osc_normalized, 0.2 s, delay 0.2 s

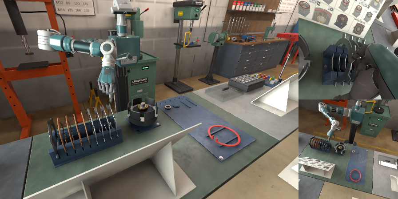R 514 -253 180, 0 0 -100, 88 -47 0, 53, tips 15 0 124, 15 93 125, 6 44 75, -10 40 66, -22 39 60. Base. Camera 1167 -427 524, -75 45 -49, 50 86 2

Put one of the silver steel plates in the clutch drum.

[0.019, 0.008, 0.066, -0.001, 0.004, -0.208, 0.45, 0.000, 0.044, 0.000, 0.000, -0.048, 0.000, 0.000, 0.000, 0.000, 0.000, 0.000, 0.000, 0.000, 0.000, 0.000, 0.000, 0.000, 0.000]
